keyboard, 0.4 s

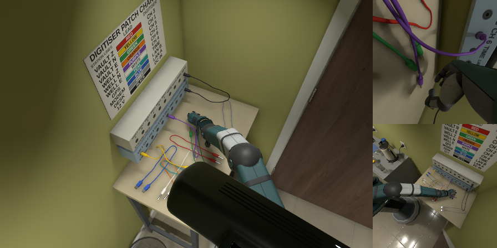R 26 1109 816, 34 62 71, -90 -1 44, 12, tips 17 28 107, 17 66 108, 6 44 74. Base. Camera 2004, -3 82 57, 100 4 0

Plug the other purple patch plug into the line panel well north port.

> a2 f30 s1 k5 e2 j2
